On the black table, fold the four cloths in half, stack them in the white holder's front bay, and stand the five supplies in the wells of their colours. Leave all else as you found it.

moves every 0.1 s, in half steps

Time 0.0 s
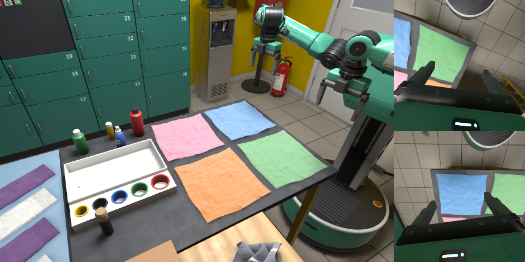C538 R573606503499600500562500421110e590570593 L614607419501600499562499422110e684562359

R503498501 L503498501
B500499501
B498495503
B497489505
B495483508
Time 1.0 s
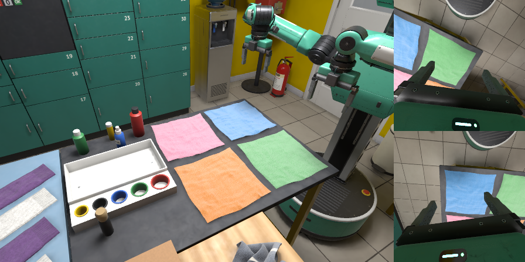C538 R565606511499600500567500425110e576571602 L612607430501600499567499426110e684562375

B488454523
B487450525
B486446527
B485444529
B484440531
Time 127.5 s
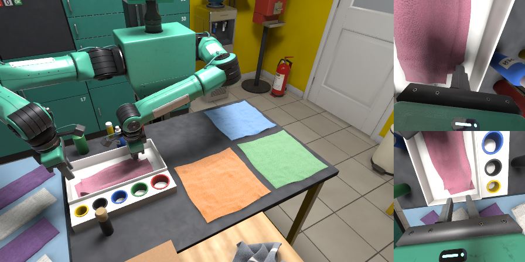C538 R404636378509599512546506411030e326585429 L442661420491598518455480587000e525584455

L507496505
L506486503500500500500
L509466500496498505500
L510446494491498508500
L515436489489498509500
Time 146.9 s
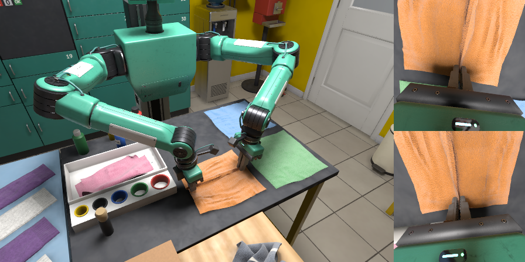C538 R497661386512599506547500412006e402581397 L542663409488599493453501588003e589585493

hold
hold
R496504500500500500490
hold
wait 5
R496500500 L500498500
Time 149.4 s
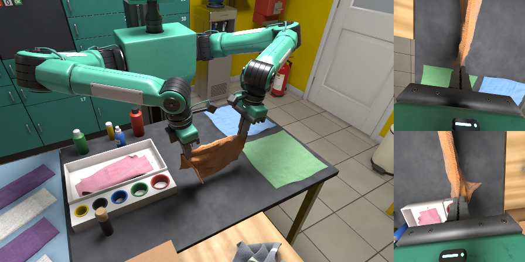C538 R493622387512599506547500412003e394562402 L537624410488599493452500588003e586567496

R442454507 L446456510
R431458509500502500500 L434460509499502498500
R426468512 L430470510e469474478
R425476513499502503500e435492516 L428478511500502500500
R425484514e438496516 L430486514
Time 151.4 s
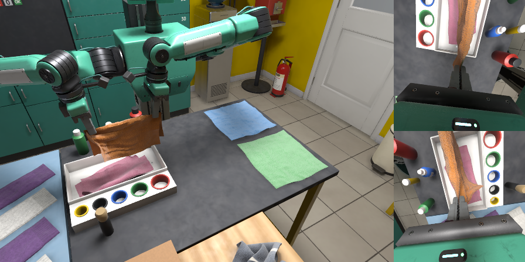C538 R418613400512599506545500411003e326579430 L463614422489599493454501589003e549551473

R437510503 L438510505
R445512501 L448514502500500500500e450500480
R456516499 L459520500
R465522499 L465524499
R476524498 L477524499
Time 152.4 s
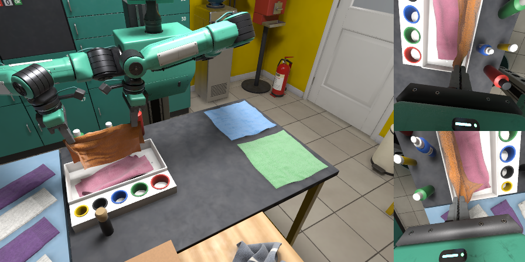C538 R401621399512599506545500411003e316591440 L446623421488599493454500589003e534554466

R501498502 L502500503
hold
hold
hold
hold
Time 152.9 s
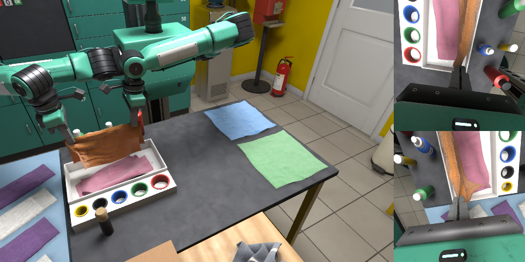C538 R401621399512599507545500411003e316591440 L446623421488599493454500589003e534554466

R503496498498500501500 L504498500
R503496494 L505498497
R507494487497500499500 L508496491
R511494482 L512496484
R514494476 L515494478
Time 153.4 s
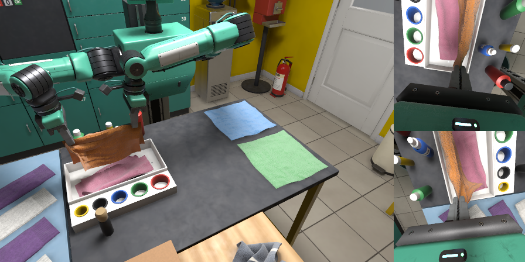C538 R402621396513599505545499411003e317590439 L447622418488599493454500589003e534554466

R516492471e521476477 L518494471
R516492468e523474476 L518496467
R517494465e525474475 L520496466
R518496462498500501500 L520498466
R518496462 L520498466
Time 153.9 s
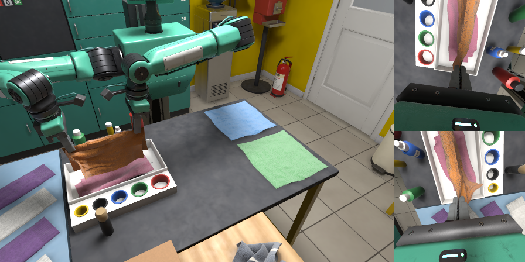C538 R406620387513599506545499411003e322584433 L451621409488599494454500589003e534557465

R520500461 L521500463
R520500461 L521502463
R518502462 L521504463
R517504465 L520506466
R516512468 L517512470
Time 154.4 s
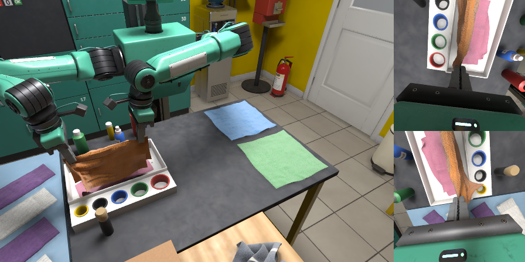C538 R411621376513599506545499411003e329580427 L456622398488599494454500589003e533561463

R515520473 L516522475
R510528485496500500500 L511530487496500497500
R503534498493500499500 L506536499494500497500
R496534509490500494500 L499536510490500494500
R494534517487500493500 L495536519487500493500
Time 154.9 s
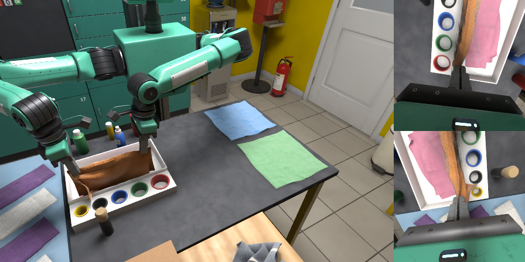C538 R413629373514599502546495411003e329582426 L458631395490599489454505589003e533564461

R489532522485500494500 L492534523487500493500
R490530524485500494500 L491532525489500492500
R490526524487500493500 L492528527489500492500
R489524525490500494500 L490524526490500494500
R489518522491502496500 L492520523493500495500
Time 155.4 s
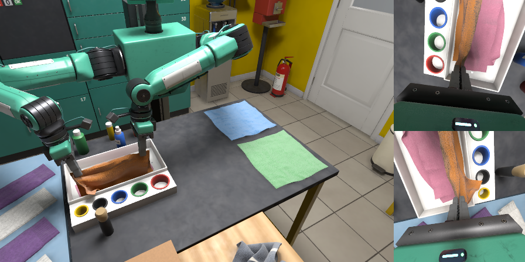C538 R410638379521597491545482413003e320590435 L455639401496598479455517588002e532562462

R494512517 L495516519494500497500e487490501
R495506512496500500500 L497510515
R498504508 L499504510499500498500
R498500505497500499500 L499502507499500498500
hold
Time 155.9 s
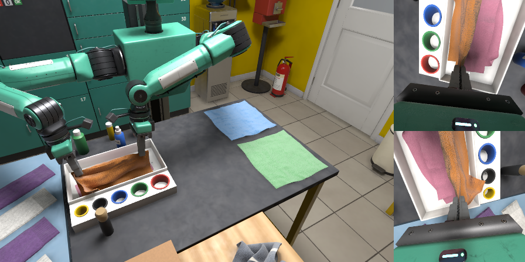C538 R408640382522597487545479413003e317592438 L454642404498597476455521587002e531560463

hold
hold
hold
R501500502 L500500504
R498502505 L498504508499500498500
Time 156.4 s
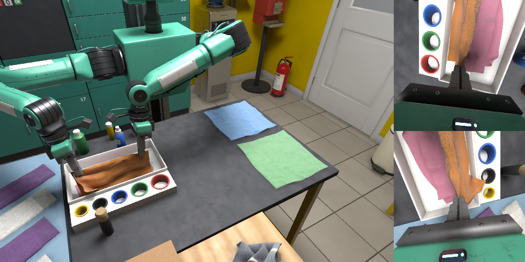C538 R408640382522597487544478413003e317592439 L453642404498597475455521587002e531560463

R495506512497500499500 L497510515496500497500
R494510517495500498500 L495512519495500498500
R491514521494500497500 L492516523494500497500
R489516525494500497500 L491518525495500496500
R487518526492500498500 L489520529495500496500
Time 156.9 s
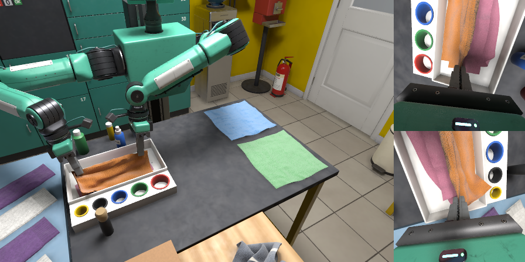C538 R406644386524596484544474414003e313596444 L451646408500596471456526586002e528558463

R489516525492502498500 L490518526494500497500
R489516525494502497500 L490518526494500497500
R489516525494500497500 L489518529494500497500
R487518526495500498500 L489518529494500497500
R488516527495500498500e488522532 L489518529495500496500
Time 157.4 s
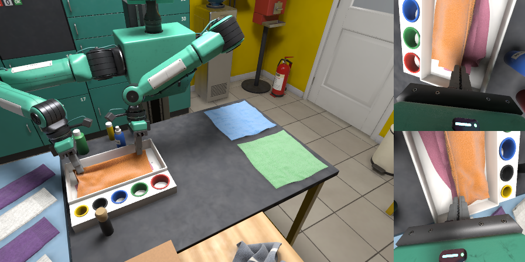C538 R402650393527594478543468416003e308601454 L448651415502594466457532584002e524556463

R490512524495500498500e489522529 L490516526
R490510519e490520526 L492512523496500497500
R494506515497500499500 L495508516
R496502509 L498506513
R498502505
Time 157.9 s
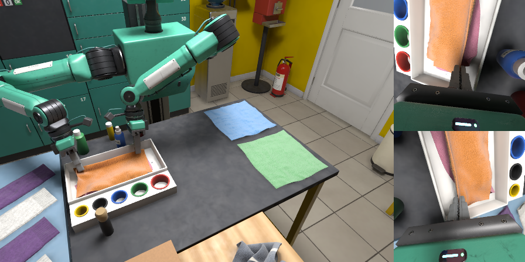C538 R400653397528593475543465417003e306606460 L445654419504593463458535584002e520556463

hold
hold
hold
R499502503 L500504504
R499506503 L500508504
R499506503 L502508503
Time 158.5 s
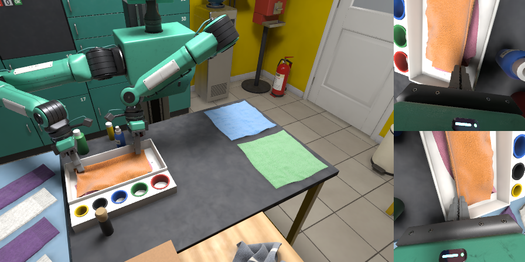C538 R400654398528593476543465417003e306606461 L445655420504593463458535584002e520556462

R501504502498500501511 L502506503500498500512
hold
R501498502
R501498502
R501496502 L499496503
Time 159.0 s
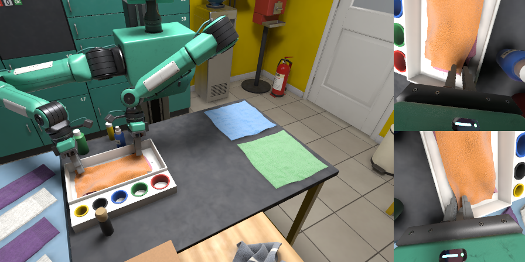C538 R400655398528593475543465417014e306606461 L445656420504593464457534583014e519557462

R500484504 L498484505
R498470508502500499505 L499472510500500500504
R499458510505500502500 L499460510505502502500
R501450506510500506505 L500452504510502506506
R504450495517500509500 L504448495517500509500
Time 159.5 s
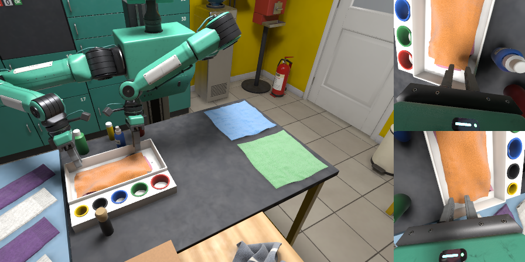C538 R399647399526594479544469416024e306605459 L445648421502594467457531585025e523554464

R509450488523500512507 L508448489523500512506
R515454482526500513500 L514456483526500513500
R520460479523500512503 L520460479523500512504
R523470480522500511500 L523472480520500512500
R522480486519500510500 L521482484519500510500
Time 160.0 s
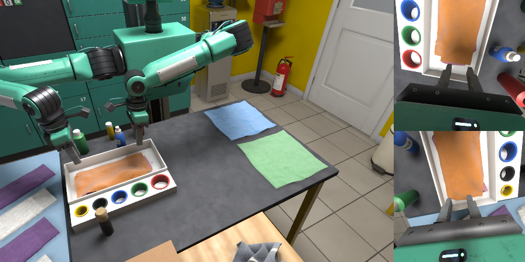C538 R403636394515599500546493411034e316593441 L449638416491599488455507589035e534560463

R514488492511500508500 L512490493513500507500
L504496500
hold
R499498503
hold
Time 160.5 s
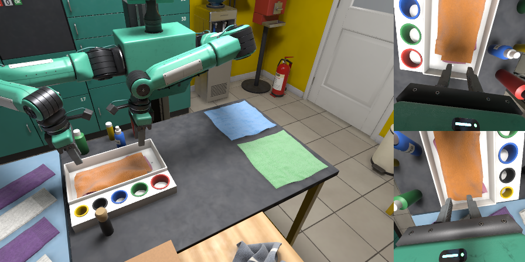C538 R405635392512599505546499411034e319590437 L450636415488599494455500589035e536563463

hold
hold
R501498502 L502498503
hold
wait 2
R506500503502502499500 L506496503
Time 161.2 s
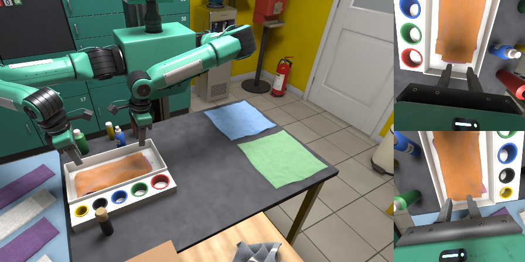C538 R405635392512599505546499411034e319590437 L451637415488599494455500589035e536563463

R512500505502502499503 L515494506
R523496508 L525492509
R536494512 L535492513499500503503
R550494515500502500500 L549494514e540492519
R560492517500502500504e535468464 L562494516500500500503e548492524
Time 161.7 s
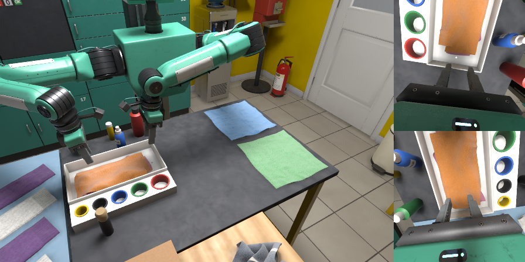C538 R413635394513599506544500410037e323587432 L459635417487599493454500589038e544561466

R573492519 L573492519e559496527
R585492521500500500503 L585492521500502500503e569500532
R592494521 L594494520
R597494521500500500504 L599496520500500500504
R599494520 L599496520
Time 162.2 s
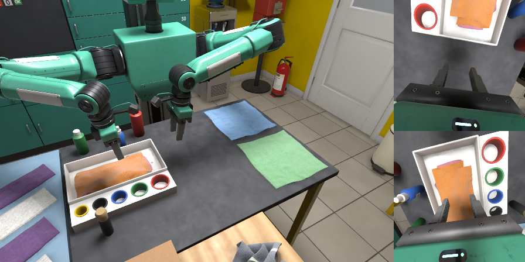C538 R439633399512599506544501410048e339576418 L485634422487599493455500589048e564560477

R600494522499500498503 L599496520499500498503
R600496522e592468455 L600496519e566508557
R600496519499502498503e595468460 L600496519502500499503e562508557
R600496519e598476463 L600498519e558512559
R600498519500500500503e601482468 L600500519500502500503e557514560
